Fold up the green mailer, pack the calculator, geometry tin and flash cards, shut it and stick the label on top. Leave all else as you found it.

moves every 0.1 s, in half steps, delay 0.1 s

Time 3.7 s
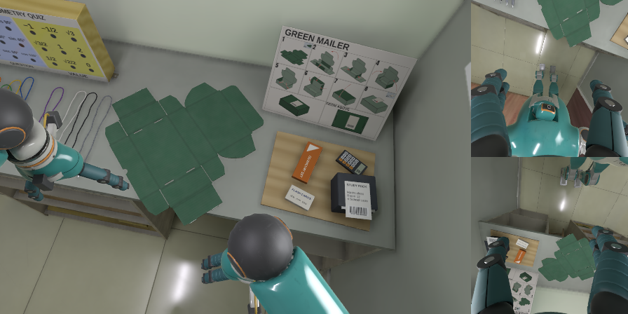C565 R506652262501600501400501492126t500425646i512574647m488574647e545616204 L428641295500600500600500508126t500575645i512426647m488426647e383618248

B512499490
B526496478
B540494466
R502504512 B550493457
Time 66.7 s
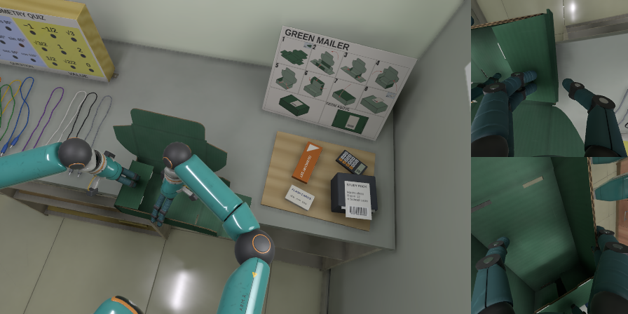C565 R452745319486596475449472419126t500426646i512574646m488575646e512695278 L418731336523596514410515542043t500531646i512471646m488471647e335683302

L488514500512526479500t500503500i500491500m500497500
L490514502512524477500t500511500i500484500m500489500
L493514504512524477500t500504500i500491500m500496500
L493514504512526479500t500511500i500485499m500489500
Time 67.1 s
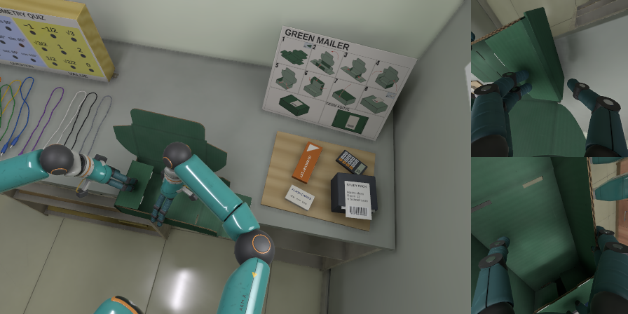C565 R452745319486596475449472419126t500426646i512574646m488575646e512695278 L416733336541590517423524559061t500539646i512458646m488462647e325685295

Rt500505502m500495502 L495512505512526479500t500505500i500492499m500495500
Rt500504501 L497512507512524477500t500512500i500486499m500488500
Rm500494502 L499512506512524477500t500505499i500493499m500494499
L501510506514524477500t500512500i500487499m500488500
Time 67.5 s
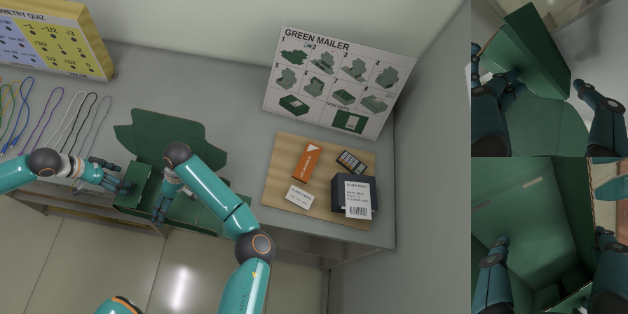C565 R452745319486596475449472419126t500426646i512574646m488575646e512695278 L416734337558580515440529574083t500549646i512444646m488453647e318689289

Rt500503501 L502508508514524477500t500504500i500495500m500495500
L504508507512524479500t500511500i500489499m500489500
L507508507512524479500t500505500i500498500m500497499e500530490
L510508508514524477500t500510499i500492499m500490499
